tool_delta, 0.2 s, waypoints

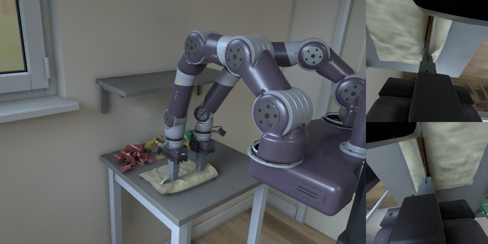R 94 577 1059, 0 100 0, -62 0 78, 2. L -8 573 972, 0 100 -1, 62 -1 -78, 1. Base. Camera 1407, 2 35 94, 100 -5 0

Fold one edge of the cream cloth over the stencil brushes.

R500500500500500500503 L500500500500500500499 B500500500
